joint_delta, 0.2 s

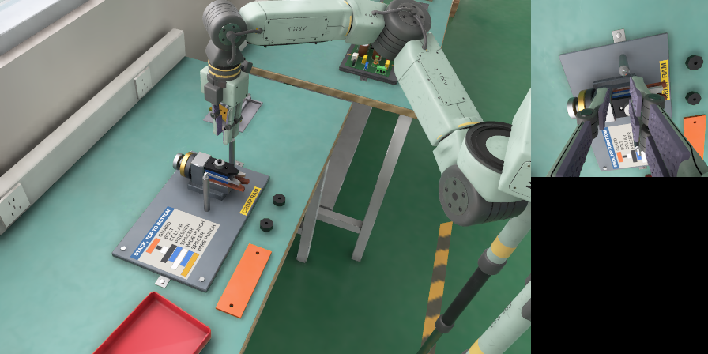R joints 48 112 -85 93 -69 93 142, 746 16 157, 1 0 -100, -100 9 -1, 22. Torso joints 614. Base. Camera 344 685 806, 28 -64 -71, -89 -46 6

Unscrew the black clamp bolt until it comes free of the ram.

R466512484520515475702500
